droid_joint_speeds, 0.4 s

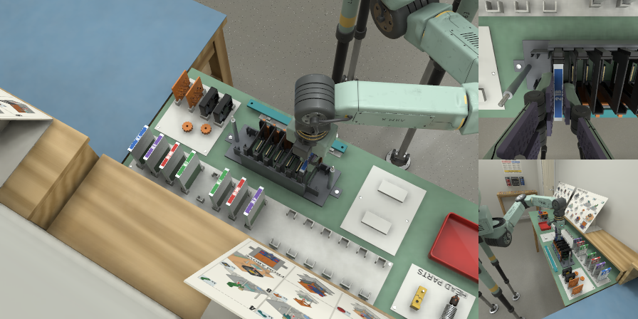R joints -52 108 72 119 65 96 118, 605 -78 116, 0 0 -100, -15 -99 0, 9. Torso joints 595. Base. Camera 1029 35 1146, -33 -22 -92, -39 92 -9

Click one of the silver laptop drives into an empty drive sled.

[0.00, -0.01, 0.02, 0.01, 0.02, -0.01, -0.01, 1.00, -0.002, 0.000, 0.000, 0.000]
